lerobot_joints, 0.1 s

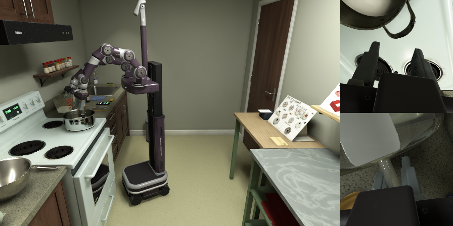R joints 29 67 25 40 57 44 -128, 644 -360 212, 52 38 -76, 78 -57 25, 18. L joints 2 33 27 83 15 22 -165, 552 185 281, 26 -9 -96, -49 85 -21, 50. Torso joints 941. Base. Camera 590 1860 808, -41 -84 -35, -90 44 0
{"right_j1.pos": 28.8, "right_j2.pos": 66.7, "right_j3.pos": 25.0, "right_j4.pos": 39.8, "right_j5.pos": 56.5, "right_j6.pos": 44.4, "right_j7.pos": -128.1, "right_grip.pos": 19, "left_j1.pos": 2.2, "left_j2.pos": 33.4, "left_j3.pos": 27.0, "left_j4.pos": 83.3, "left_j5.pos": 14.9, "left_j6.pos": 22.2, "left_j7.pos": -164.5, "left_grip.pos": 54, "t1.pos": 941.3, "forward.pos": 0.0, "left.pos": 0.0, "turn_left.pos": 0.0}

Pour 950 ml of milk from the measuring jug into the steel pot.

{"right_j1.pos": 32.2, "right_j2.pos": 77.4, "right_j3.pos": 20.2, "right_j4.pos": 32.7, "right_j5.pos": 59.1, "right_j6.pos": 45.4, "right_j7.pos": -124.7, "right_grip.pos": 0, "left_j1.pos": 2.3, "left_j2.pos": 33.3, "left_j3.pos": 27.1, "left_j4.pos": 83.3, "left_j5.pos": 15.0, "left_j6.pos": 22.1, "left_j7.pos": -164.6, "left_grip.pos": 54, "t1.pos": 941.6, "forward.pos": 0.0, "left.pos": -0.1, "turn_left.pos": 0.0}
